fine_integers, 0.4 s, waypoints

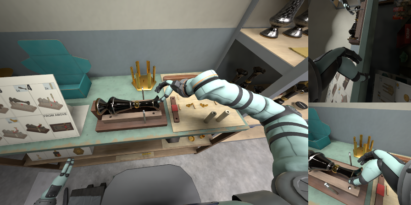R 444 -65 976, -5 65 -75, 99 -3 -10, 54, tips 13 6 104, 18 72 106, 4 73 105. L 245 369 759, 84 22 -50, -52 59 -61, 44, tips 13 -10 104, 17 -67 105, 3 -67 105. Base. Head -6 44. Camera 159 -8 1321, 58 -8 -81, -11 -99 2
44447,-6475,97570,-18362,-17228,-5856,5428,1262,565,10434,1790,7243,10554,374,7264,10546,24494,36924,75894,-10549,18293,-3170,4419,1293,-1047,10427,1746,-6706,10536,331,-6747,10504,0,0,0,-1100,7735

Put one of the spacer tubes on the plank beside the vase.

40995,-22543,95623,-17370,-18307,-4815,5420,1296,593,10507,1787,7241,10556,380,7204,10559,24488,36920,75905,-10557,18294,-3160,4415,1301,-1050,10428,1748,-6703,10535,334,-6747,10501,-5,18,0,-1103,7735
